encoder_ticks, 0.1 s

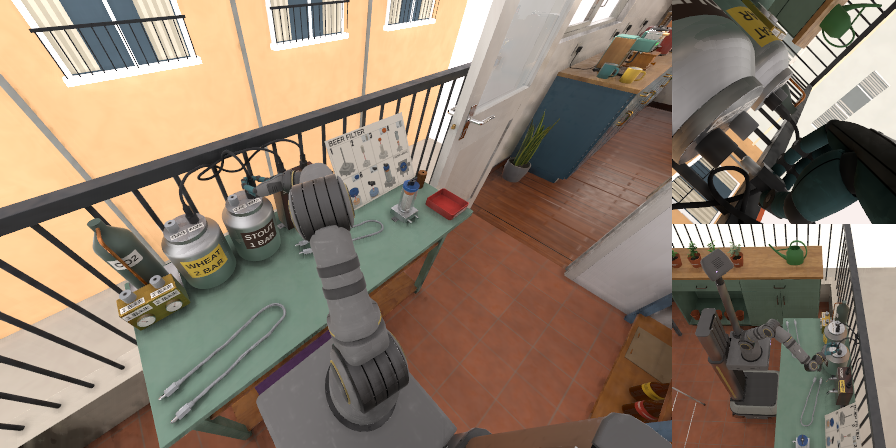R joints 10 37 -21 92 -75 -84 -34, 622 -53 1047, 98 21 -7, -21 98 -2, 11, tips 13 26 104, 18 51 105, 3 49 105. Torso joints 518. Base. Camera 3 110 1490, 54 -42 -73, -61 -79 0
2161,2466,1811,3091,1191,1096,1661,11,13,26,104,18,51,105,3,49,105,518,0,0,2048

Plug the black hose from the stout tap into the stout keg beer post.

2160,2500,1837,3070,1256,1115,1623,0,15,45,97,17,38,100,3,43,102,518,0,0,2048
